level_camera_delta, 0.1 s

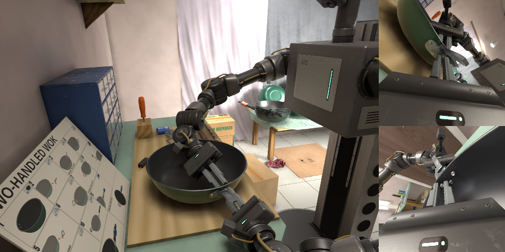R 68 386 540, 46 29 -84, -73 66 -18, 12. L 87 400 510, -29 -8 95, 71 -69 16, 7. Base. Camera 475, -2 36 93, 100 5 0

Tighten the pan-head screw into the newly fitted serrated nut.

R500500500472483548500 L500499501500500500493 B500500500
